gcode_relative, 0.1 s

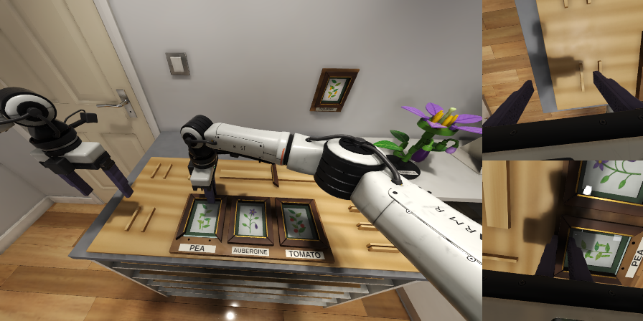R 464 116 40, 0 0 -100, -100 1 0, 19. L 419 409 113, 0 0 -100, -1 -100 0, 116. Base. Head 3 43. Camera 152 4 501, 73 3 -68, 4 -100 0

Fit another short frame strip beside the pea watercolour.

T1 G91 G1 X0.0 Y0.1 Z0.0 A-0.3 B0.0 C0.0 S28.8
